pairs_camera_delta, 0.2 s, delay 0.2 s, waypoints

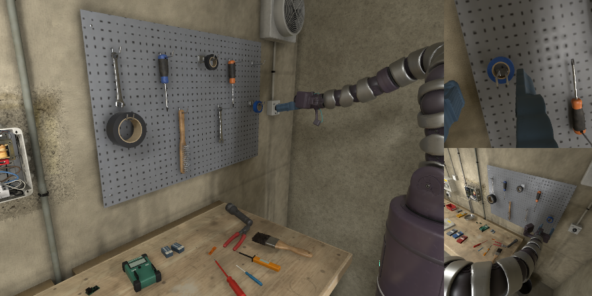R 274 -190 1263, -77 6 63, -62 17 -77, 77. Camera 595, 0 -97 -24

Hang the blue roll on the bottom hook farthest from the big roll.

done
